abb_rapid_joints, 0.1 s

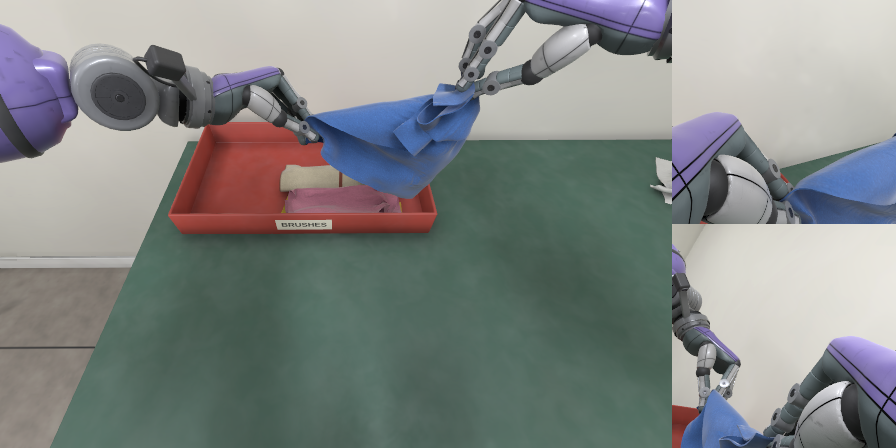R joints 119 81 -87 126 116 -29 -17, 445 -143 388, 28 47 -84, 52 66 54, 0, tips 15 37 125, 22 48 125, 6 49 126, -13 47 121. L joints 123 56 -113 115 101 -11 44, 488 35 291, -14 -74 -66, -94 30 -15, 0, tips 15 -44 125, 22 -51 126, 4 -45 125, -13 -47 122. Torso joints 471. Base. Head 0 54. Camera 140 0 549, 59 0 -81, 0 -100 0
T_ROB_R: MoveAbsJ [119.1,80.6,-87.4,125.7,116.5,-29.4,-16.6], vmax, fine, tool0;
T_ROB_R: g_MoveTo 0.0;
T_ROB_R: Set_thumb [14.9,37.5,124.6];
T_ROB_R: Set_index [21.8,48.3,125.0];
T_ROB_R: Set_middle [5.7,48.7,125.7];
T_ROB_R: Set_ring [-12.5,47.0,121.2];
T_ROB_L: MoveAbsJ [122.8,56.3,-113.2,114.7,100.6,-11.3,44.3], vmax, fine, tool0;
T_ROB_L: g_MoveTo 0.0;
T_ROB_L: Set_thumb [14.7,-43.6,125.1];
T_ROB_L: Set_index [22.0,-50.9,125.9];
T_ROB_L: Set_middle [3.8,-45.3,124.7];
T_ROB_L: Set_ring [-12.7,-47.4,122.0];
Set_torso [470.6];
Set_base [0.0,0.0,0.0];
Set_head [0.0,54.1];

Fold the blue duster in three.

T_ROB_R: MoveAbsJ [118.6,81.5,-88.5,126.2,112.7,-30.0,-11.8], vmax, fine, tool0;
T_ROB_R: Set_thumb [20.0,77.4,103.5];
T_ROB_R: Set_index [17.6,24.7,112.1];
T_ROB_R: Set_middle [4.9,37.0,118.9];
T_ROB_R: Set_ring [-12.5,46.9,121.2];
T_ROB_L: MoveAbsJ [131.9,56.1,-116.4,117.5,90.9,-15.8,52.6], vmax, fine, tool0;
T_ROB_L: Set_thumb [20.4,-83.9,102.6];
T_ROB_L: Set_index [17.7,-24.7,112.6];
T_ROB_L: Set_middle [5.5,-34.9,118.4];
Set_head [-0.1,54.1];
